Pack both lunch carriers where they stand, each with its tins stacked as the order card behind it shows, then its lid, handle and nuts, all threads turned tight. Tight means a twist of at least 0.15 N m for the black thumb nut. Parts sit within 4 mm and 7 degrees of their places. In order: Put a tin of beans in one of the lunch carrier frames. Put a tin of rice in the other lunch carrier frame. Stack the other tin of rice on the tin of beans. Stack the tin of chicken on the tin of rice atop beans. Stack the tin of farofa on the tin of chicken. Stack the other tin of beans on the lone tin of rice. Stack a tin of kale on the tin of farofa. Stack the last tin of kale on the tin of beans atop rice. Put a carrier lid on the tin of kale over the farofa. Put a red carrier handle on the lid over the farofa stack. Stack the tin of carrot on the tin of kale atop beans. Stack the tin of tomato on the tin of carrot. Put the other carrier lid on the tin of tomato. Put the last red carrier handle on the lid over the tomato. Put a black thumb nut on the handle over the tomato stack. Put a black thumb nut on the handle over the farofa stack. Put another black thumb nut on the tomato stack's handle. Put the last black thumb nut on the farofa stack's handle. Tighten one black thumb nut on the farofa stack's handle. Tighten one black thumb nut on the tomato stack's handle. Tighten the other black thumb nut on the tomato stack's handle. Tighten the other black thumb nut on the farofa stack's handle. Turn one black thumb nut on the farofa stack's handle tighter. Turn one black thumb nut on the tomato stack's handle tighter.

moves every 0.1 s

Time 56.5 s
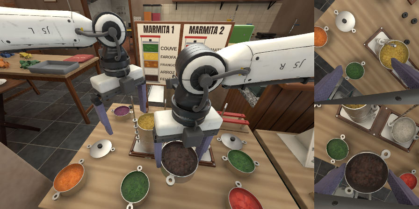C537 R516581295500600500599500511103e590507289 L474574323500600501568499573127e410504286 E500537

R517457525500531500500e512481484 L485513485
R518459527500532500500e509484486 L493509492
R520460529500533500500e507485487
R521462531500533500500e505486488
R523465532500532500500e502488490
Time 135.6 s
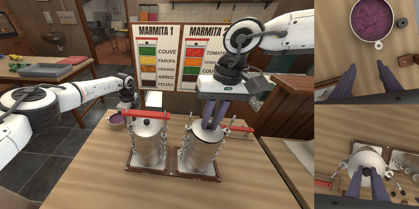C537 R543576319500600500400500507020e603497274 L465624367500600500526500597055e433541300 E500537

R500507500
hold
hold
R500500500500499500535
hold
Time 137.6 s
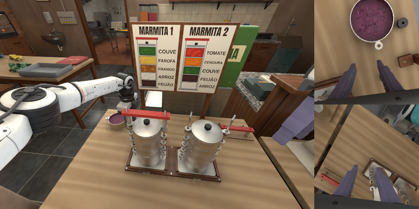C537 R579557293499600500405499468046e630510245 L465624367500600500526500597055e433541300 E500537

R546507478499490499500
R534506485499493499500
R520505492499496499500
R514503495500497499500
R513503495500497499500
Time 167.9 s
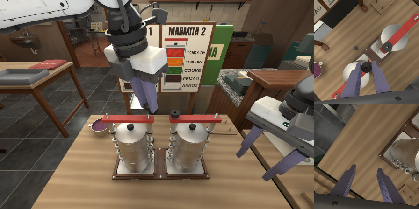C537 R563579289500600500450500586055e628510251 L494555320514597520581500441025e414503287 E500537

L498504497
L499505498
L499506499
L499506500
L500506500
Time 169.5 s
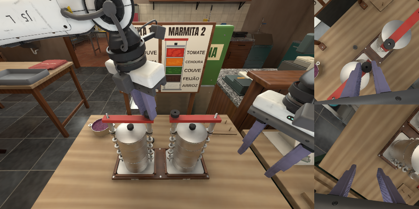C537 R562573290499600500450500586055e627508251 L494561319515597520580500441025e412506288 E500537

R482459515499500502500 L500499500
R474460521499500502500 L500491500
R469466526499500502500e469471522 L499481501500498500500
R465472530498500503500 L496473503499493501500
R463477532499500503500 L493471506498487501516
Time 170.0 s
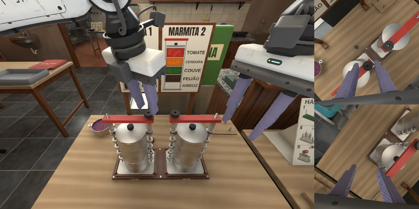C537 R548554302495600497450500586055e613495262 L493554320513597520583500444039e413503287 E500537

R461482533499500503500 L486482514497482501500
R460486534499500503500 L479499521496478502500e501495497
R459491535499500503500 L472516527495471502500
R459495535499500503500 L468527530494464502500
R459500535499500504500 L468534530492458501500
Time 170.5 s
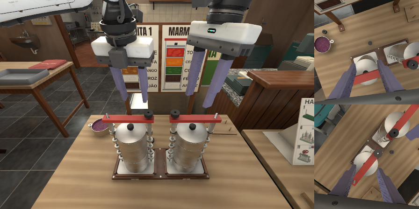C537 R526546320491599493449501586055e590490278 L481556331502599514600500491055e415502287 E500537

R459506536499500504500 L470536528492455499500
R460513535499500503500 L472537527492453497500
R462520533500501503500 L473537527492452496500e498518507
R465528531500501503500 L474538527493450494500e496518506
R470535528500500503500 L475537527494449493500
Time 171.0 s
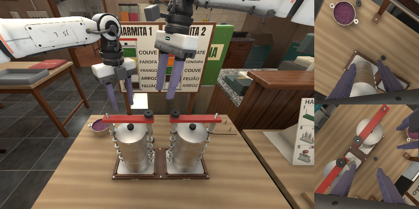C537 R504555338485598490450501586055e566499290 L466576346502600498569500573055e414512291 E500537

R476543523499500503500 L475537528496449492500
R480547518499500503500 L476538529497449491500
R486550513500500503500 L476538531499449491500
R490552509500501502500 L476536532501449491500
R494553506500501502500 L474535533503451491500
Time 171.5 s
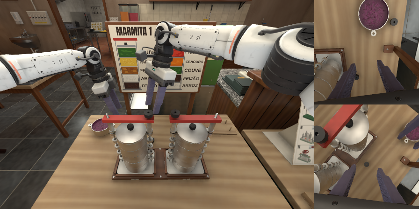C537 R494581347480597488450500586055e556515298 L452597363520598504478501598055e407525292 E500537

R496554503500500502500e500524507 L473536534505453492500e483515495
R498554502 L472536534506456493500e489514497
R499554500 L471534534506458494500e494514498
R500553500 L469533535507462496500
R500551500 L471531533506467497500
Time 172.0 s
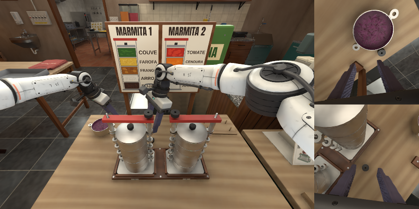C537 R493610347478597487450500586055e556529301 L435616381518594530414500551055e403534291 E500537

R501542501 L478524526505475498500
R500530500 L484516519504484500500
R500516500 L492507510503492500500
hold
L500500501
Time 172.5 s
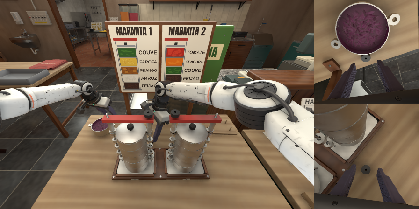C537 R493624347478597488450500586055e554537301 L428624390511591540403500525055e406539293 E500537

hold
hold
R500509500
R500518500
R500521499
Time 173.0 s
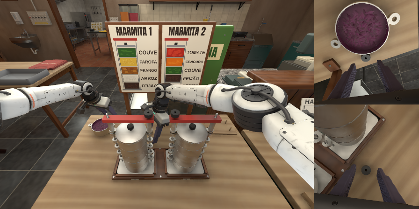C537 R493628347478597488450500586055e554540301 L428624390510591540403500525055e406540293 E500537

R500517500500500500465
R499511500
hold
R500501500
hold
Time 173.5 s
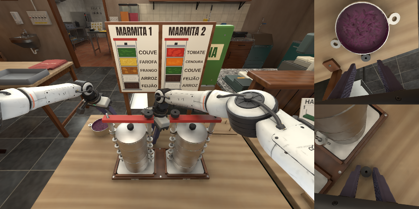C537 R493633347478597488450500586027e552543301 L428624390510591540403500525055e406540293 E500537

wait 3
R500500500500500500490
hold
hold
R500492500
R500481500
R500466500
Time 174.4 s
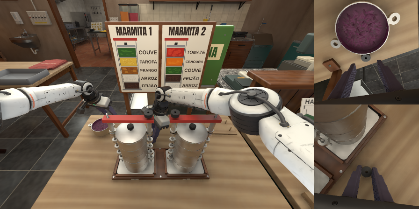C537 R493629347478597488450499586026e554541301 L428624390510591540403500525055e406540293 E500537

R500454500
R501448500
R501447499
R504448497499499500500
R509449494499498500500
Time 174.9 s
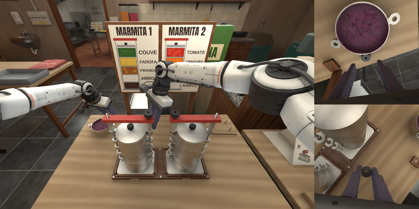C537 R494602347478597488449499586026e558525300 L428624390511591540403500525055e407540293 E500537

R516451490499498500500
R521453487499498500500
R525455485499497500500e525470489
R527457484500496500500
R529459483500497500500
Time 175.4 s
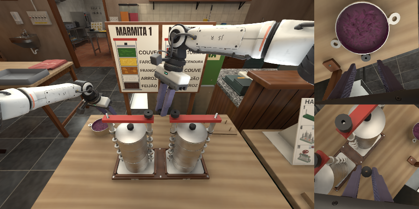C537 R505576340479597487445499584026e572509295 L428624390511591540403500525055e407540293 E500537

R531461482499497499500
R533463481499497499500
R534466479499496500500
R538470478499496500500
R541475477499497500500
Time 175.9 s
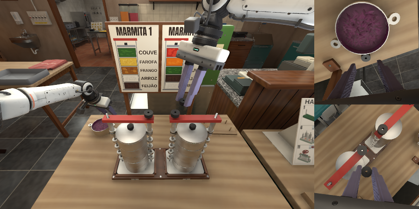C537 R524557329480597486440499580026e589499285 L428624390511591540403500525055e406540293 E500537

R542484475499498500500
R542493475499498499500
R535502479499498499500
R525506486
R513505493
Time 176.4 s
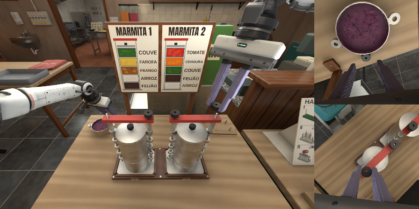C537 R543554318480597484438500578026e607501274 L428624390511591540403500525055e406540293 E500537

R504502498500499500500
hold
hold
hold
R501501502
R502503503
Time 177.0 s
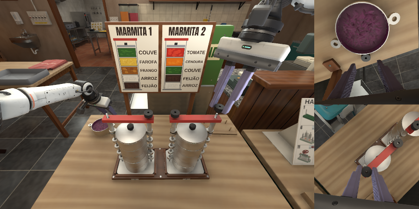C537 R545554317480597484437500578026e608501273 L428624390510591540403500525055e406540293 E500537

R502504504
R502505503
R501505501
R500506500
R500506500
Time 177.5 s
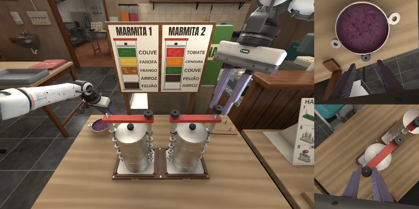C537 R545557319480597484437500578026e608502274 L428624390510591540403500525055e406540293 E500537

R500506501e499498499
R500505500e499497499
R500505500e501500500
R500506500e501503501
R500506500
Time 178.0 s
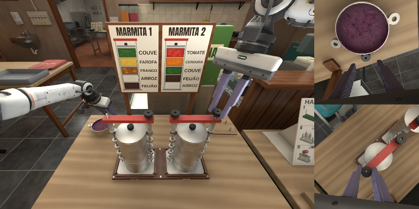C537 R545560319480597484437500578026e609503274 L428624390510591540403500525055e406540293 E500537

R500505500
hold
hold
hold
R499501500500500500513 L500509499
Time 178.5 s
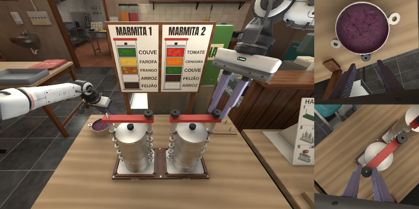C537 R546561319480597484437500578026e609503274 L428624390510591540403500525055e406539293 E500537

L500518499
L500521500
L501518500500500500465
L500511500
L500504500
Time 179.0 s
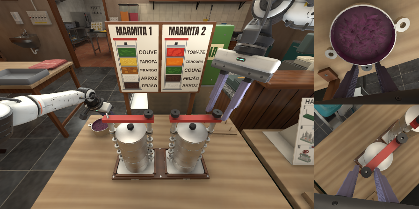C537 R545561319480597484437500578039e609503274 L428633390510591539403500525032e408545293 E500537

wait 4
L500501500500500500490
hold
hold
R500491500 L500491500500501500500
R501483500500498499500 L501480499500504500500
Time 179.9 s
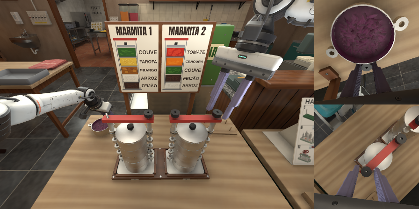C537 R545558319480597484437500577039e608502273 L428630389511591540404500527027e408544293 E500537

R501484499501486499500 L504464493500511500500
R501490499502473498500 L509454487499518500500
R503496500505461497500 L512450481499524500500
R503498501507452496500 L515451476499528500500
R503499501509449497500e493498505 L516451473500530499500
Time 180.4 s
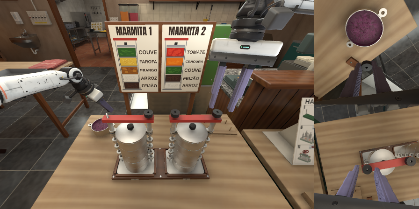C537 R547554319496599485402500522039e603501277 L434605380525591532422499562027e398533288 E500537

R502500502509448499500 L517451471500532499500
R502499502508448501500 L518453468499534500500
R501499502507448502500 L519454467499535500500e499483496
R500499502506448503500 L519455466499536500500e503483498
R499500501504448503500 L519456464499537500500e508485503
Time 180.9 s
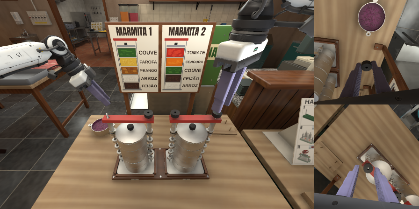C537 R547554320501600499428500431039e605504278 L443580363539591511475499597027e394524284 E500537

R499499501501448502500 L519458462499537500500e509486503
R500499501500448501500 L519459461499537500500e511485503
R499499500500448500500 L520461459499536500500e512485504
R500499499500447500500e500500500 L521464457499535500500e511485503
R500499499500447500500e500496498 L521468455499533500500e509486501
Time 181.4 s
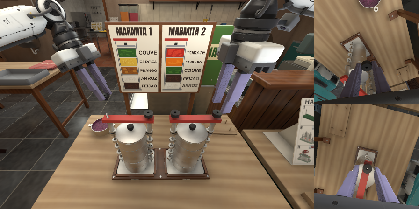C537 R547554320500600500519500402039e606507279 L454559341537592484541499591027e399516285 E500537

R499499499500448500500 L522473453499531499500e506488499
R499499500500448500500e499500501 L523482452499528500500
R499499500500447500500e499497499 L523491452499524500500
R499499499500447500500 L519498460499518500500
R499500499500447500500e499499500 L513503472499512499500
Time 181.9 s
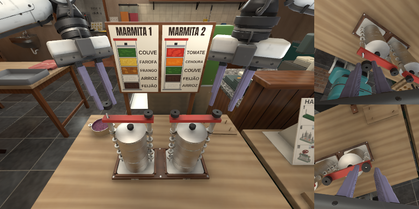C537 R546553319500600500593500462039e606507279 L465553317526592470576500565027e400511284 E500537

R499500500500448500500 L507504486499506499500
R499499500500449500500e500502501
R499500499500456500500
R500500499501467499500 L500500500
R500500500500482499500
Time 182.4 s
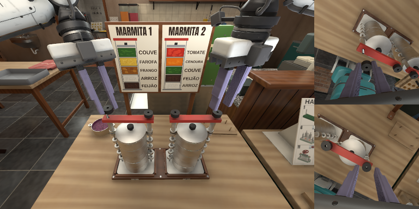C537 R546553319500600500592500539039e606508280 L466554315526591468578500563027e399512283 E500537

R500500500500494500500
hold
hold
hold
L498501502
L496501503
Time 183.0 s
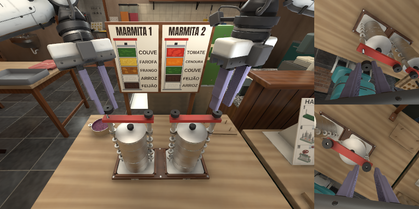C537 R546553319500600500591500541039e606509280 L466554315526591468578500563027e399512283 E500537

L496501504
L496501504
L496501503
L496502503
L496502504
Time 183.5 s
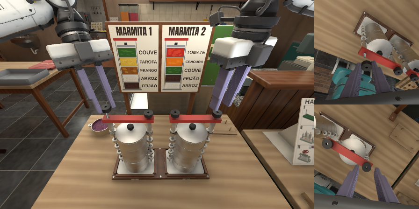C537 R546553319500600500591500540039e606509280 L464554317526591468578500563027e399513284 E500537

L496502504
L497503503
L498505501
L499505500
L500506500
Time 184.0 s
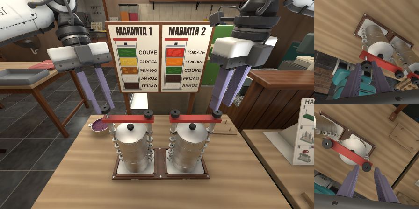C537 R546553319500600500591500540039e606509280 L462556318526591468578500563027e398514284 E500537

L500506500
L500506500
L500506500
L500506500
L500505500
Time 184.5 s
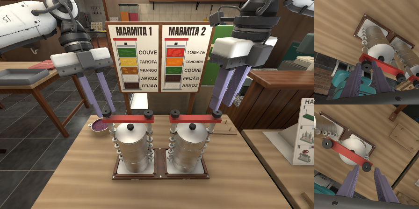C537 R546553319500600500591500540039e606509280 L462560318526591468578500563027e398515284 E500537

L500504500
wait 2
L500501500500500500513
L500500500
hold
L500499500
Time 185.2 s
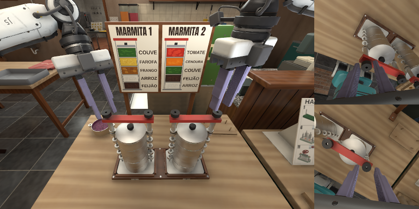C537 R546553319500600500591500540039e606509280 L462561318525591468578500563040e398516284 E500537

L500492500
L501483501500498500500
L503477502502485502500
L505475503504470505500e491479484
L507478504506460510500
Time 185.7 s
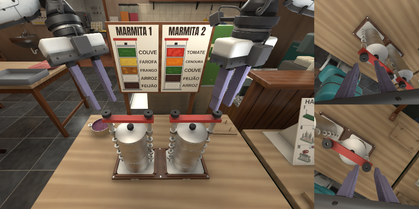C537 R546553319500600500591500540039e606509280 L464550319528594480555501583040e396510280 E500537

L510482504507455514500
L512487504505452515500
L512490503502451515500e522467493
L512493501499451514500
L513494499497451512500
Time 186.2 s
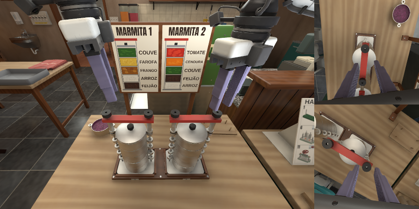C537 R546553319500600500591500540039e606509280 L470544320506600502468501595040e405493276 E500537

L514495499497450508500
L515496499498449504500e527481497
L516498498499449501500e523483494
L517498498499449500500e520486494
L518499499500449500500e519487494
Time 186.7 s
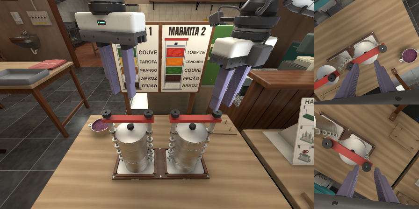C537 R546553319500600500591500540039e606509280 L479543320500600500404500528040e419484274 E500537

L518500499500449500500e520487493
L518502498500449500500
L518504499500449500500
L518506499501449500500
L517509499501449500500
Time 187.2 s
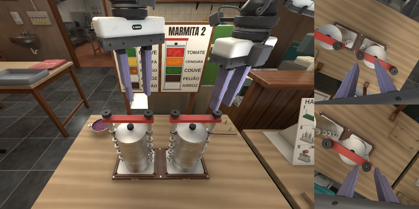C537 R546553319500600500591500540039e606509280 L489545319500600500422500437040e431478270 E500537

L516513499500450500500e516496498
L514517499500452500500e511501503
L509517499500461500500e504503504
L504514500500472499500
L501508500500485499500
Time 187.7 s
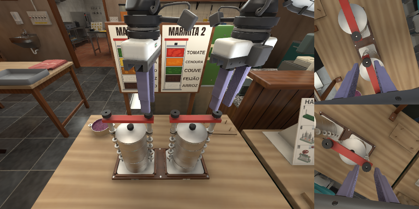C537 R546553319500600500591500540039e606509280 L494553319500600500483500401040e437477271 E500537

hold
hold
hold
R500507500500491500500 L500503500500493500500
R500514500500484500500 L500507500500484500500
R500519500500487500500 L501511500500477500500
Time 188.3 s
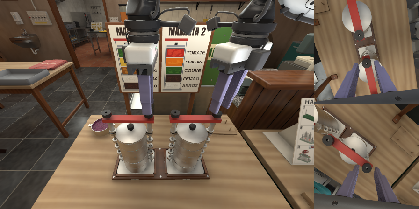C537 R546556319500600500586500551039e607511280 L494555319500600500496500400040e437477270 E500537

R500518501500493500500 L500513500500474500500
R500511500 L500514500500483500500
R500503500500499500481 L500513500500494500481
R500501500 L500509500
L500504500
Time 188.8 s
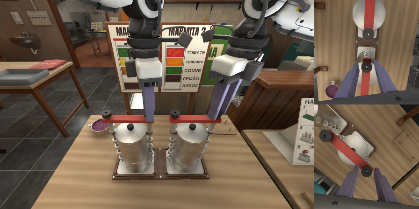C537 R546561319500600500582500557038e608514281 L494561319500600500521500402034e440476270 E500537

hold
hold
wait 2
R500501500500525500490e500494497 L500501500500525500490
R500502500500550500500 L500502500500550500500
R500502500500559500500 L500503500500559500500
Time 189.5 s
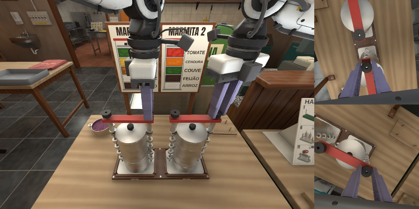C537 R546561319500600500597500523026e608512280 L494561319500600500485500401026e437479273 E500537

R500503500500559500500e500492496 L500503500500559500500
R500503500500559500500 L500503501500560500500
R500503500500559500500 L500503501500560500500
R500503500500559501500e499491495 L500503501500560500500e490515512
R500503500500559501500 L500503501500560499500
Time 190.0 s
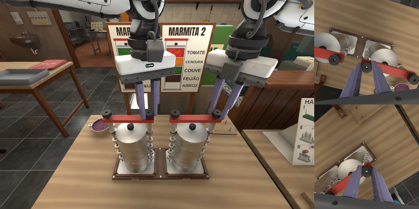C537 R546561319500600500564500423026e607507278 L494561319500600500404500470026e430487280 E500537

R500503500500559500500 L500503501499560500500
R500503500499560501500e498490495 L501503501499560500500e494515511
R500503500500560501500 L501503501500560499500
R500503500500559500500 L501503501500560500500
R500503501500559500500e497490495 L501503501500559500500
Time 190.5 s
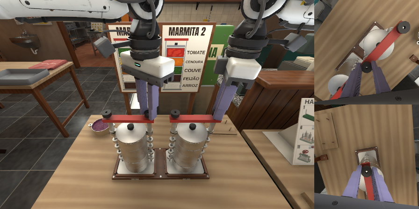C537 R546561319500600500458500409026e607502275 L494561319499600500432499573026e427495286 E500537

R500503501500559500500 L501503501499559499500
R500503501500559500500 L502503501499560500500e497513508
R500503501500559500500 L502503500500560500500
R500503501500559500500e495487493 L502503500500560500500
R500503501500560500500 L501503500499560500500
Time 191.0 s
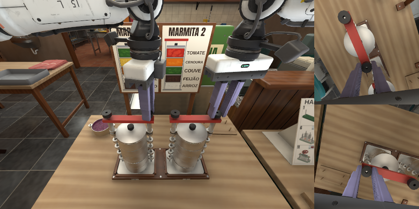C537 R546562319500600500400500498026e604495272 L494562319500600501536500593026e425502290 E500537

R500503501500560500500 L501503500499560500500e499513506
R500503501500559500500 L501503500499560500500
R500503501500559500500e493486492 L501503500499560500500
R500503501500559500500e495490494 L501503499499560500500
R500503501500559500500e497495497 L501503499499560500500
